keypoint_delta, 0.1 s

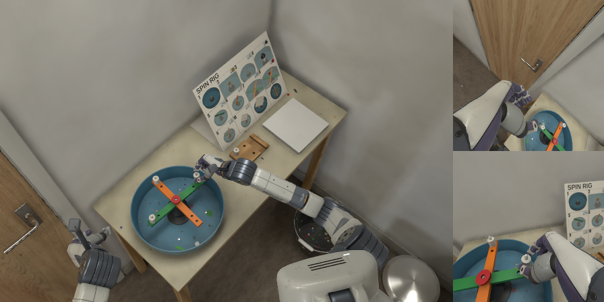R -101 1316 704, -59 79 -18, -30 -1 95, 7, tips 20 31 124, 16 61 125, 7 45 63, -10 43 56, -22 42 50. L -326 1027 387, 17 64 75, 89 -42 15, 40, tips 15 -19 124, 21 -74 125, 4 -75 125, -12 -75 122, -28 -77 109. Camera 1470, 0 85 52, 100 0 0

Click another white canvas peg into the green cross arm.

R508511494490498518495495505t501516495i502483494m500500499r500500499l500500500 L500500500496502499504498501t500500500i500501500l500500500
